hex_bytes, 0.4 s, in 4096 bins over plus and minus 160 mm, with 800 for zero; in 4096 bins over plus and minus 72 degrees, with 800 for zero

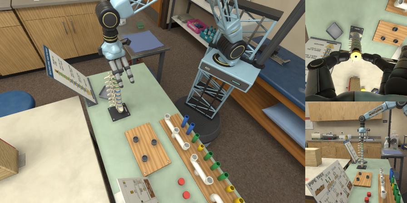R -155 551 638, -1 100 0, 59 0 -81, 34, tips 0 -30 158, 30 125 157, 0 27 160, -30 124 157. Base. Camera 934, 6 78 62, 100 -8 0

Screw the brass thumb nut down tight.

8037EF7FF8007FD3DAC878008008008008008008007F2800800800800800800800
